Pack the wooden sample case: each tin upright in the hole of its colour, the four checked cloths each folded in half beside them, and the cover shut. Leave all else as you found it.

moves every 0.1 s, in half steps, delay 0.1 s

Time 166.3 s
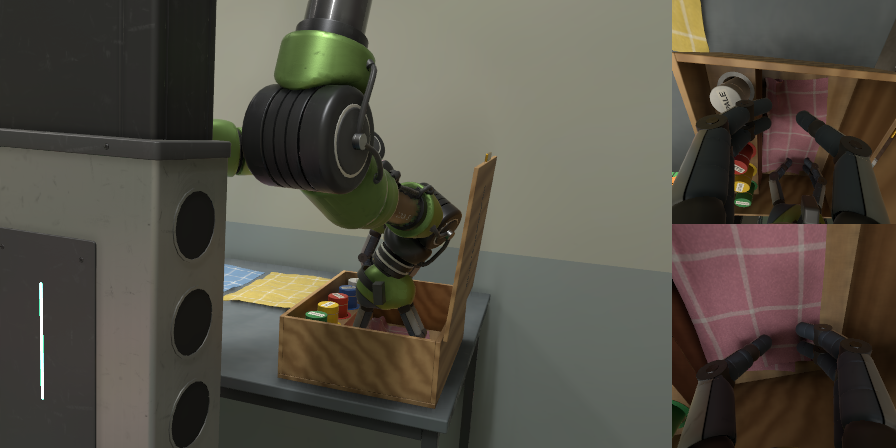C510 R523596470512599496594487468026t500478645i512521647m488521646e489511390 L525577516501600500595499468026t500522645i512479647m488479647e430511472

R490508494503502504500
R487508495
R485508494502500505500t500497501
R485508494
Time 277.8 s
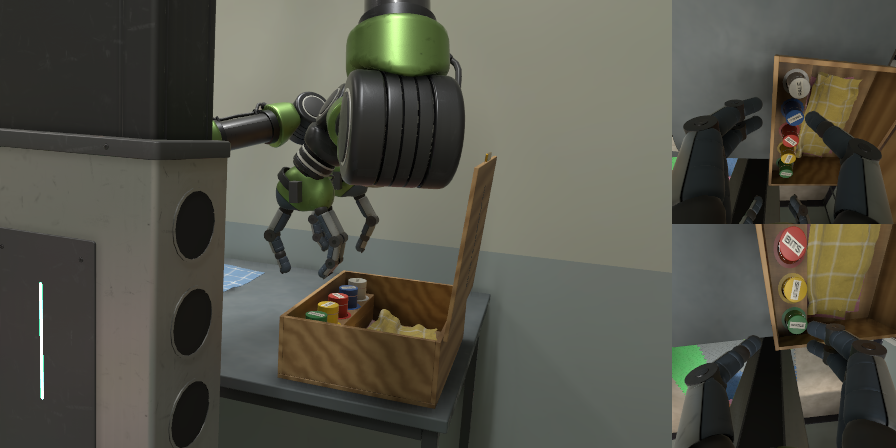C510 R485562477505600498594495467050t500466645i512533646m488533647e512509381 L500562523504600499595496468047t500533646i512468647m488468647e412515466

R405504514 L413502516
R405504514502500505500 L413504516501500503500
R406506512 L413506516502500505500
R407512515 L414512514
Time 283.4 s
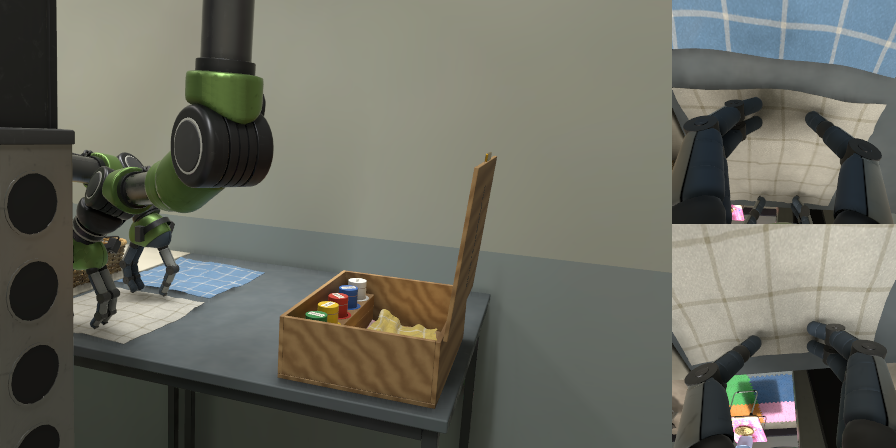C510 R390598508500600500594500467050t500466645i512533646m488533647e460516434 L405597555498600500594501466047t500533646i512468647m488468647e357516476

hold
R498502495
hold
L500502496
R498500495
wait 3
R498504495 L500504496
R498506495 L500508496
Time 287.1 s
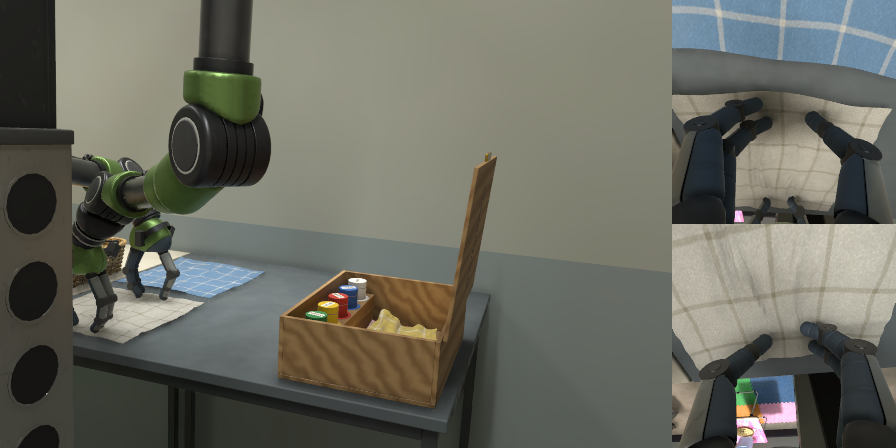C510 R390599507500600500594500467031t500481646i512525647m488534647e459516434 L405600555499600500594501466035t500530645i512472646m488484645e357516477

Rt500506500i500494500 Lt500474491i500519495m500517493
Rt500506500i500499500m500501500 Lt500483494i500516496m500513496
Rt500506500 Lt500490497i500512497m500510498
R501510494500500500500t500507499 Lt500493499i500508499m500509499
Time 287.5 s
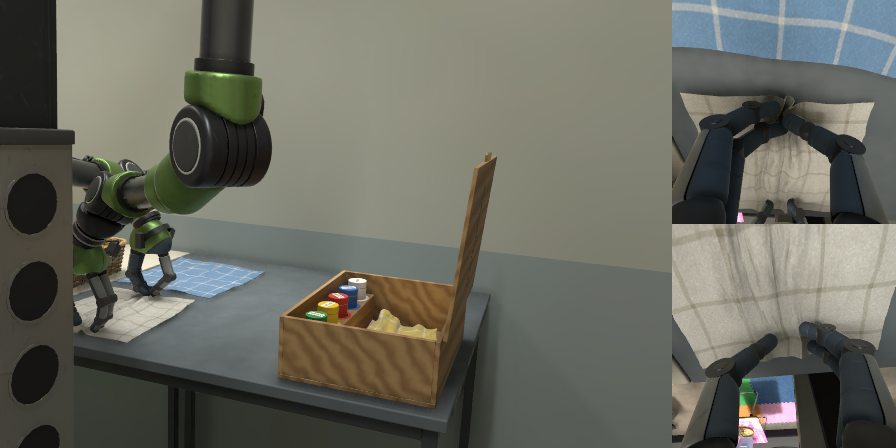C510 R390599508500600500594500466028t500485646i512526647m488534647e459516434 L405600555499600500594501466000t500506638i512491641m488499641e357516477

Rt500507499i500498499 Lt500492498i500506499m500510497
Rt500507499i500498499 Lt500491497i500506499m500511496
Rt500506498i500495499m500496500 Lt500490496i500507498m500512495
Rt500515493i500488497m500488498 Lt500490496i500508498m500513495
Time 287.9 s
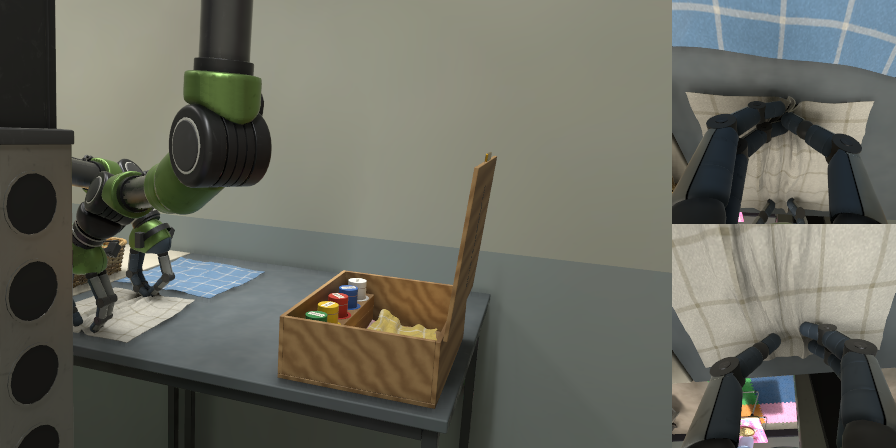C510 R390599508499600500594501466024t500488646i512525646m488534647e459516434 L405600554499600500594501466000t500506639i512493642m488500643e357516477

R502510492t500523487i500481494m500481496 Lt500489495
Rt500521487i500481494m500479495 Lt500488495i500508497m500514494
Rt500513492i500486495m500484496 Li500509496
Rt500508496i500488496m500490497 Lt500487494m500514493
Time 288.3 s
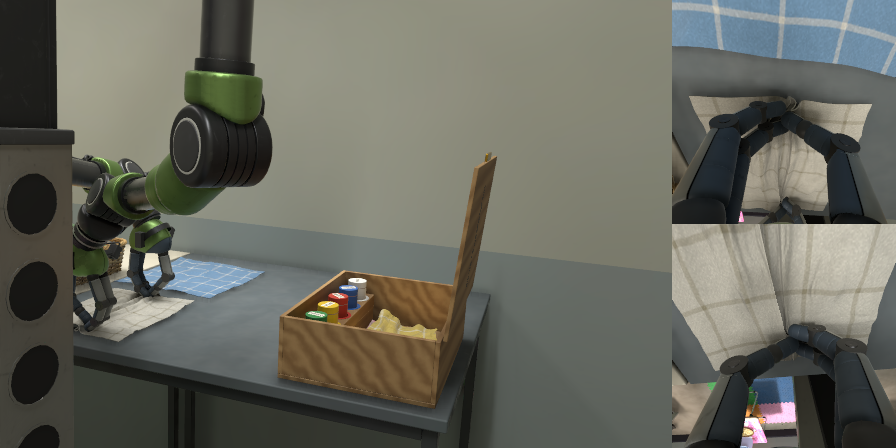C510 R390600507500600500594500467000t500507637i512513643m488517643e459516434 L405600554498600500594501466000t500506640i512494643m488500644e357516477

Rm500492498 Lm500515492
Rt500509496i500488496 Li500509496
Ri500487496m500492498
R498500495t500510495i500486495m500491497 L501502498
R498496495 L501498498
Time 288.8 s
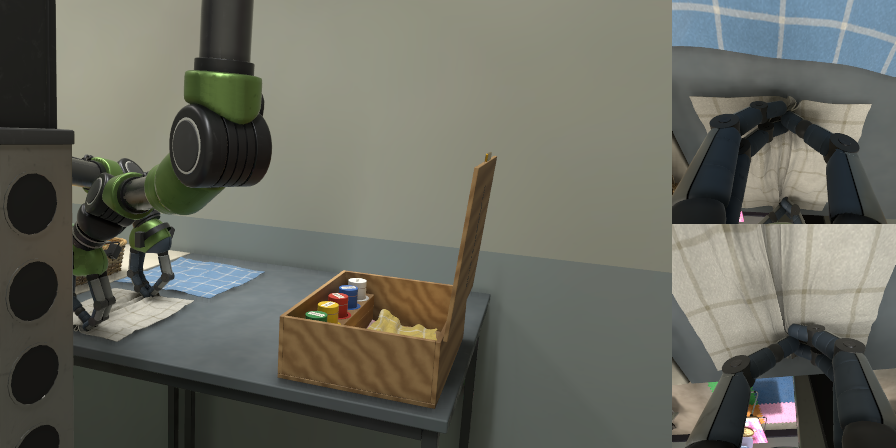C510 R390600507500600500594500466000t500507638i512513644m488517644e459516434 L405600554499600500594501466000t500506641i512494643m488500644e357516477

R498492495t500511494i500485494m500490497 L501494498t500487493
R498488495 L499490497t500487493i500508496m500515492
R498486495t500512493 L499488497i500507497
R498486495t500512493i500484494m500491497 L499486497
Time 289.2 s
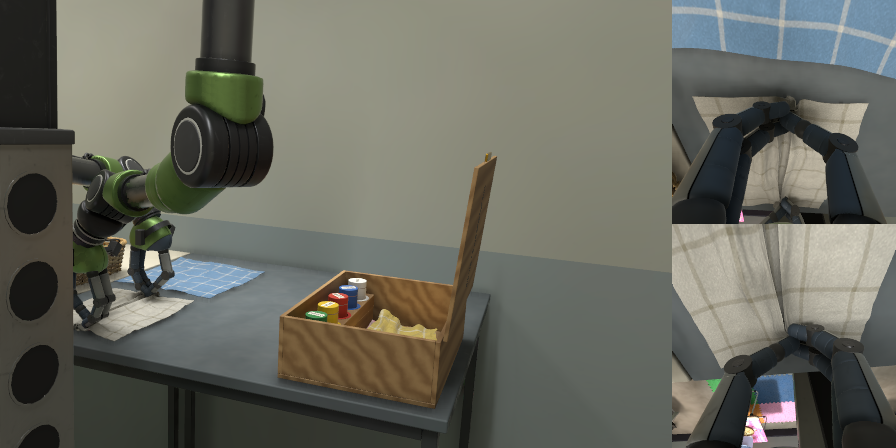C510 R390598507500600500594500467000t500508639i512513645m488514644e460516434 L405598555499600500594501466000t500504640i512497642m488502644e357516476

R497488496 L499486497t500488494i500507497m500515493
R497486496t500512492i500483493 L499486497
R497486496t500513492m500491497 L499488497i500507497
R498488495i500483493 L500490496t500487494i500508497m500515492
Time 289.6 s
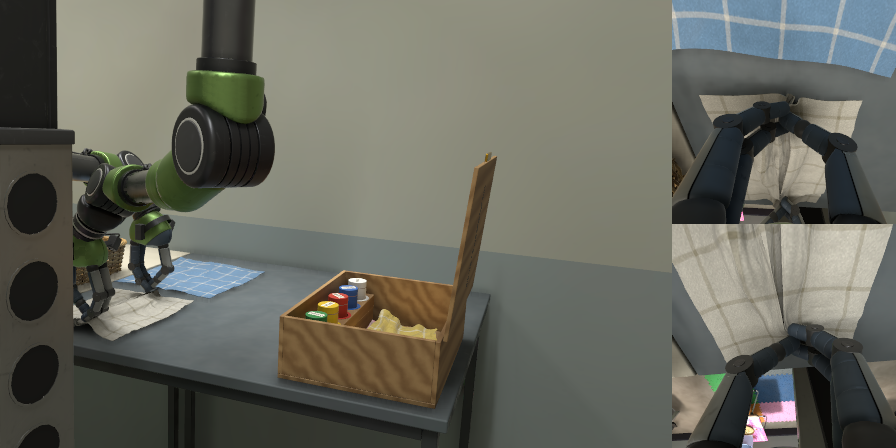C510 R390595507500600500594500466000t500508640i512513645m488514644e460516433 L405595555499600500594501466000t500504640i512497642m488503644e357516476

Ri500482493m500491496 L500492496t500505505i500496504m500497502
Rm500490496 Li500496504
Lt500503503i500498503m500494501
Ri500482492 Lt500499502i500501502
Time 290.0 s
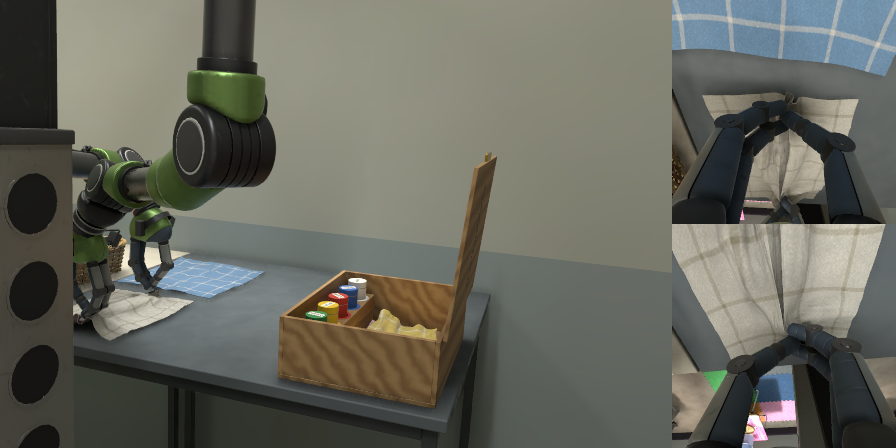C510 R390594507500600500594500466000t500508640i512512646m488513644e461516433 L405594555499600500594501466000t500507644i512494646m488499646e356516475

Lt500499500i500501500m500499499
Rt500513491 Li500501499
R498500495500500500500 L500498496i500501499
R498498495t500504496i500488495m500495498 L500496496t500504500i500496500m500496500
Rt500484503i500503499m500506501 L500496496t500515501i500485501m500485501
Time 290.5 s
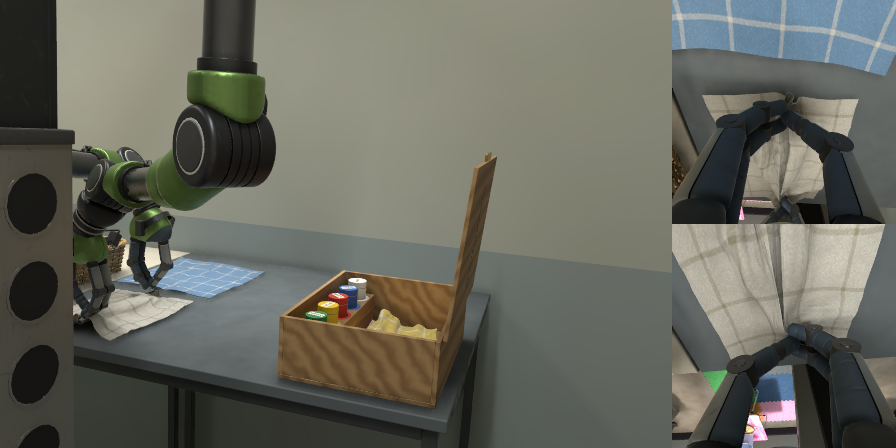C510 R390594507500600500594500467000t500508640i512512646m488513644e461516433 L405594555499600500594501466000t500506644i512495646m488497646e356516475

R497498496t500466506i500516501m500516503 L499496497t500521501i500477501m500476501
Rt500462505i500519501m500518502 L499496497t500521500i500479500m500479500
R497498496t500474502i500516501 L499496497t500514500m500484500
Rt500488500 L499496497
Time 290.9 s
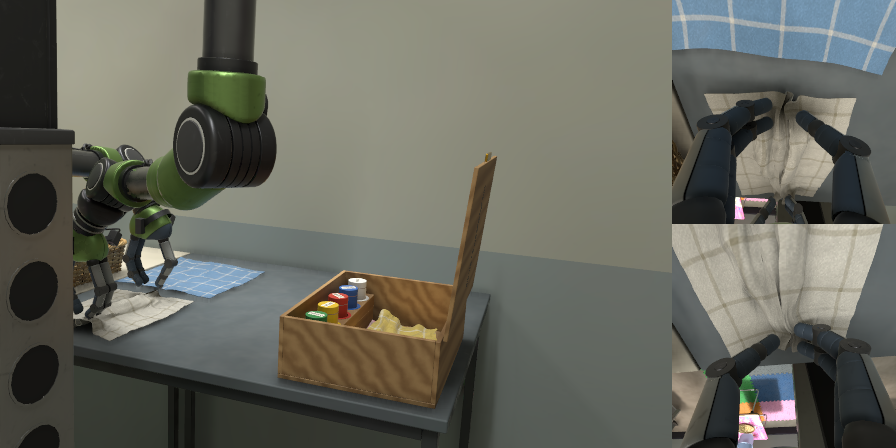C510 R390593507499600500594500467034t500475646i512526646m488527646e461516433 L405593555499600500594501466036t500528645i512473647m488475647e356516475

Rm500502500 Li500497500
hold
L498502495
hold
hold
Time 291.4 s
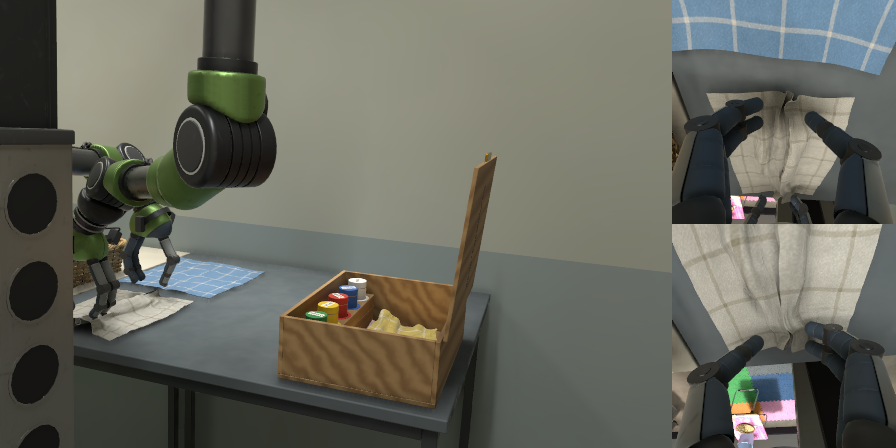C510 R390593507499600500594500467045t500468645i512531646m488531646e461516433 L405592555499600500594501466046t500532645i512469647m488469647e356516475

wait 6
R498504495t500495500i500504500m500504500 L499506497t500504500i500496500m500496500
R498506495 L499508497
R498510495 L499512497
R497514496 L500516496m500498500
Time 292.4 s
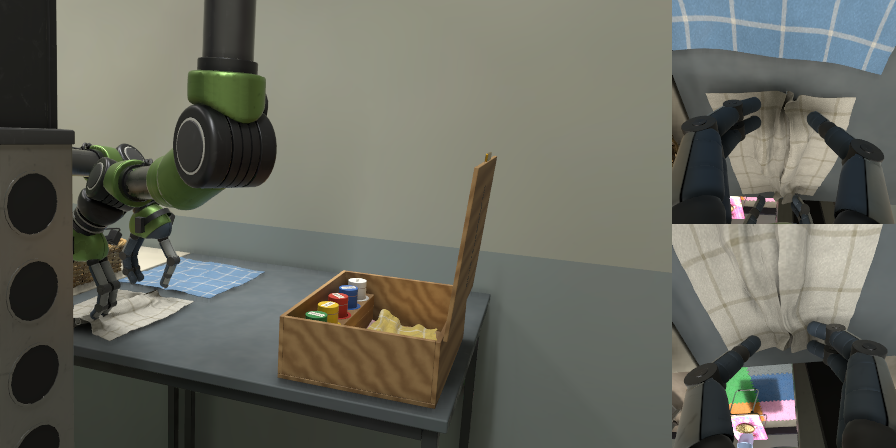C510 R390594507499600500594500467053t500464645i512534646m488534646e461516433 L405593555499600500594501466052t500535645i512466647m488466647e356516475

R497516496 L500518496
R497516496 L500520496
R498516495501502498500 L499520497
R498516495 L499520497
